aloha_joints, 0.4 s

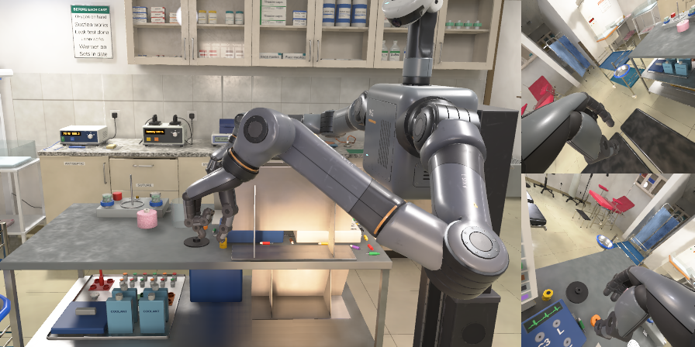R joints 10 73 -4 70 95 -60 -40, 532 -616 236, -1 0 -100, 95 33 -1, 44, tips 16 17 124, 26 77 125, 6 77 125, -13 40 66. L joints 10 56 0 130 55 -84 20, 519 286 362, 1 0 -100, -95 30 -1, 12, tips 17 -27 123, 25 -66 125, 6 -44 75, -13 -40 67. Torso joints 838. Base. Camera 468 1029 656, -5 -97 -24, -100 5 2
[0.170, 0.986, 0.001, 2.275, 0.966, -1.459, 0.356, 0.12, 0.017, -0.027, 0.123, 0.025, -0.066, 0.125, 0.006, -0.044, 0.075, -0.013, -0.040, 0.067, 0.183, 1.278, -0.076, 1.223, 1.662, -1.055, -0.693, 0.46, 0.016, 0.017, 0.124, 0.026, 0.077, 0.125, 0.006, 0.077, 0.125, -0.013, 0.040, 0.066, 0.838, 0.000, 0.000, 0.000]

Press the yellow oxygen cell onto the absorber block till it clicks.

[0.172, 0.986, 0.002, 2.275, 0.968, -1.461, 0.356, 0.13, 0.017, -0.027, 0.123, 0.025, -0.066, 0.125, 0.006, -0.044, 0.074, -0.013, -0.040, 0.066, 0.189, 1.150, -0.172, 1.250, 1.646, -0.997, -0.847, 0.44, 0.017, 0.017, 0.124, 0.026, 0.076, 0.125, 0.006, 0.076, 0.125, -0.013, 0.040, 0.067, 0.837, 0.000, 0.000, 0.000]
